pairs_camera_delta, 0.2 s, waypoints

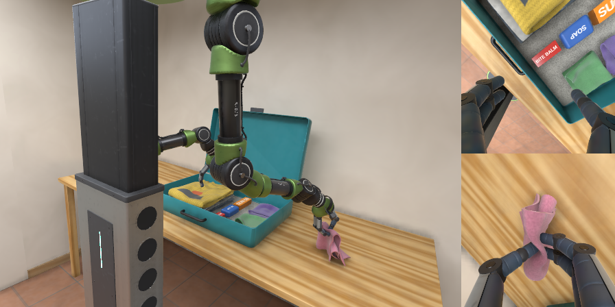R 397 314 1061, 31 90 31, -91 37 -16, 0, tips 0 -7 141, 12 10 144, -12 10 144. L -76 137 1214, -6 97 23, 97 1 22, 99, tips 0 59 146, 12 -57 146, -12 -57 146. Base. Camera 636, 6 -97 -23

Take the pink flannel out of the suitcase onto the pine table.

R: position x=-27 y=+18 z=-3 thumb thumb_x=+0 thumb_y=+20 thumb_z=-12 index index_x=+0 index_y=-18 index_z=-9 middle middle_x=+0 middle_y=-18 middle_z=-9 | L: position x=+0 y=+0 z=+0 rotation rx=+0.0 ry=+0.0 rz=-0.1 grip=+1 thumb thumb_x=+0 thumb_y=+0 thumb_z=+0 index index_x=+0 index_y=+0 index_z=+0 middle middle_x=+0 middle_y=+0 middle_z=+0 | base forward=+0 left=+0 turn_left=+0.0
